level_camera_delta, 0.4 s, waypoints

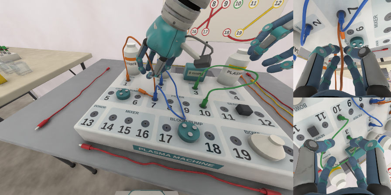R 250 73 211, -38 90 24, -15 -32 94, 42, tips 0 -28 123, 28 0 123, 0 28 123, -28 0 123. L 7 126 258, -35 90 28, 5 31 -95, 15, tips 0 13 123, 15 0 124, 0 -15 124, -14 0 124. Base. Head 0 41. Camera 1055, 0 66 75, 100 0 0

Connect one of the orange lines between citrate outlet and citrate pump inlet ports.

R500500500500500500501t500499500i499500500m500500500r499500500 L500500500500500500485t500490499i490500499m500510499r509500499 B500500500
